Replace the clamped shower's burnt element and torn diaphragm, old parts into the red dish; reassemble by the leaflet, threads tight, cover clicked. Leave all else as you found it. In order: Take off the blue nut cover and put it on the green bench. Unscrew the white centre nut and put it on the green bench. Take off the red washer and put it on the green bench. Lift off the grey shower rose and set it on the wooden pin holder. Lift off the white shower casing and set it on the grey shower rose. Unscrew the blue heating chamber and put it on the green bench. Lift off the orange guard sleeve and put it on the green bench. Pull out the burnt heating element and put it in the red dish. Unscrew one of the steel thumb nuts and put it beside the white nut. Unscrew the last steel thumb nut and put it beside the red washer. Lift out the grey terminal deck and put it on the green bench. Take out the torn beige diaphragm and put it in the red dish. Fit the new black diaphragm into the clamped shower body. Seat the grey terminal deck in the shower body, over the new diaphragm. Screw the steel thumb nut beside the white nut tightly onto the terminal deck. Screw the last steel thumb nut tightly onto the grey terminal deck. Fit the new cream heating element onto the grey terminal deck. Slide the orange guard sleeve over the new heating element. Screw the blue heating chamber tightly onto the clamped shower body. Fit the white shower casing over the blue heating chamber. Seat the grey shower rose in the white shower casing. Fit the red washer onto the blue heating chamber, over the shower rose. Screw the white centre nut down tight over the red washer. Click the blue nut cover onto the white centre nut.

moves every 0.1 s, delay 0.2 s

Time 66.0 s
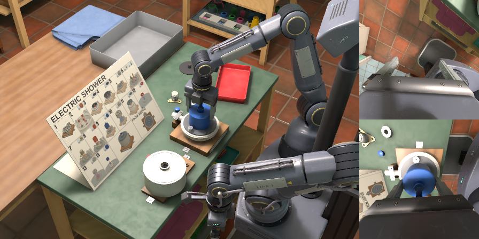C545 R512793550500600500596500473081e582702563 L518795431500600500515500599110e591710422

R501499500500440501500
R501499500500439501500
R501498500500439501500
R501498500500440501500
R501498500500441501500
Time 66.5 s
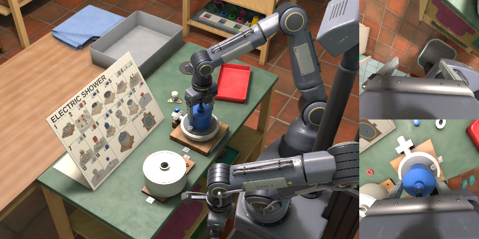C545 R512793550500600500568500573081e582705569 L518795431500600500515500599110e591710422

R501498500500440501500
R501498500500440500500e499508516
R501498500500439500500
R501498500500439500500
R501498500500439500500
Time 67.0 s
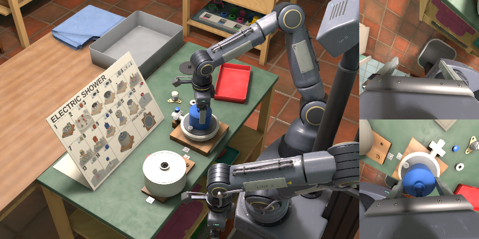C545 R512793550500600500469500595081e581708576 L518795431500600500515500599110e591710422

R501498500500440500500
R501498500500440500500
R501498500500440500500
R501497500500440500500
R501497500500440500500e496513516
